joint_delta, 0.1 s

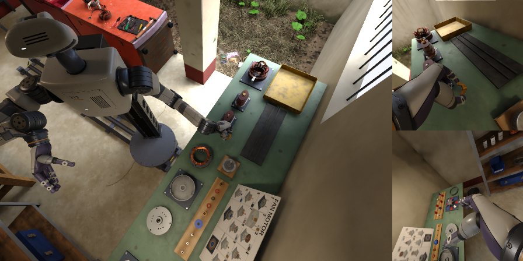R joints 94 41 -70 144 -128 98 -7, 454 -52 446, 53 73 -43, 66 -67 -33, 96, tips 15 -12 123, 21 106 124, 4 106 125, -13 107 122, -28 104 102. L joints -19 12 47 118 -15 -95 98, 218 625 71, 30 25 -92, 69 -72 3, 23, tips 15 -21 124, 15 -73 125, 6 -44 67, -10 -41 60, -22 -40 54. Torso joints 763. Base. Camera 590 453 1082, -39 -1 -92, 8 100 -5

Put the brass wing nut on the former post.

R500500499501499500501500 L494555515501562423410485t500495499i501505499m500500500r499500501l500500501 B500500500
